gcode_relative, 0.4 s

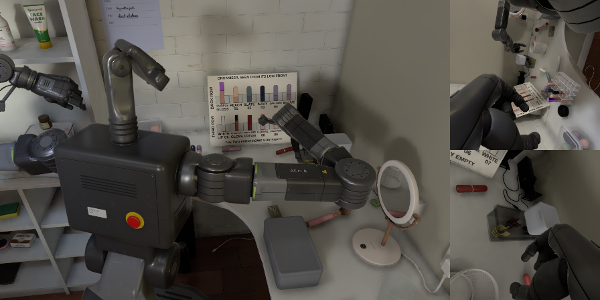R 452 -424 141, -7 -22 -97, 94 -34 0, 20, tips 15 22 125, 16 71 126, 6 44 74, -10 40 66, -21 40 59. L 239 282 351, 59 -10 -80, 4 99 -10, 20, tips 15 -22 125, 16 -71 126, 6 -43 74, -10 -40 66, -21 -39 59. Base. Camera -565 -414 862, 79 21 -58, 26 -97 -1

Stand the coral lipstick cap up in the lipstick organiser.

T1 G91 G1 X-5.3 Y-47.6 Z-21.9 A0.3 B0.0 C-16.5 S20.4
T2 G91 G1 X0.0 Y0.0 Z0.0 A0.0 B0.0 C0.0 S20.1
